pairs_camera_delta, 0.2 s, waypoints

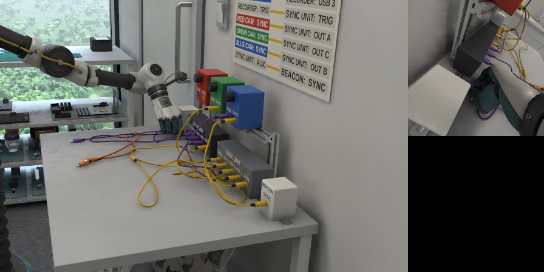R -89 3 1569, 14 91 38, 42 29 -86, 0, tips 18 37 105, 19 54 107, 6 44 69, -10 40 61, -21 40 55. Base. Camera 494, 3 -95 -31

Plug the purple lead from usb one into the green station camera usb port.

position x=-1 y=-2 z=+0 grip=+1 thumb thumb_x=+0 thumb_y=+5 thumb_z=-2 index index_x=+1 index_y=-5 index_z=-2 middle middle_x=+0 middle_y=+0 middle_z=-3 ring ring_x=+0 ring_y=+0 ring_z=-3 little little_x=+0 little_y=+0 little_z=-2
